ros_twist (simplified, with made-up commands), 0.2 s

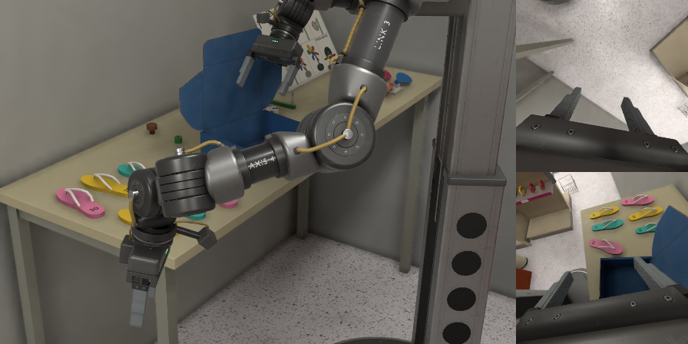R 332 -213 218, 36 59 -72, 85 -52 0, 110. L 490 500 85, 17 -1 -99, 5 100 0, 73. Base. Camera 259 1530 802, 4 -91 -42, -100 -5 1

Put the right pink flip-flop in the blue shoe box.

right_twist: {linear: {x: 0.000, y: 0.000, z: 0.000}, angular: {x: 0.00, y: 0.00, z: 0.00}}
right_gripper: {position: 0.110}
left_twist: {linear: {x: 0.000, y: 0.000, z: 0.000}, angular: {x: 0.00, y: 0.00, z: 0.00}}
left_gripper: {position: 0.073}
cmd_vel: {linear: {x: -0.005, y: 0.000}, angular: {z: -0.13}}
